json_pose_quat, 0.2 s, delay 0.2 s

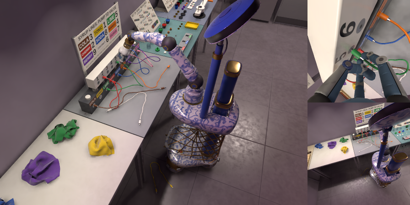R 686 -9 1053, 41 24 -88, -91 13 -39, 22, tips 0 28 103, 10 11 147, -10 10 147. Base. Camera -143 1226 2169, 27 -62 -74, -92 -39 -1
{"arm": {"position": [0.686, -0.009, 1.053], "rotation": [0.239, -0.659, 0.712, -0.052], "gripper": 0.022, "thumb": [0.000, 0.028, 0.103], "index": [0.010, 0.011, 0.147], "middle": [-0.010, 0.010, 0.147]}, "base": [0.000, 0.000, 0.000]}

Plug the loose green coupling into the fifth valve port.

{"arm": {"position": [0.704, -0.010, 1.055], "rotation": [0.240, -0.658, 0.712, -0.054], "gripper": 0.013, "thumb": [0.000, 0.028, 0.102], "index": [0.001, 0.004, 0.143], "middle": [-0.002, 0.004, 0.142]}}
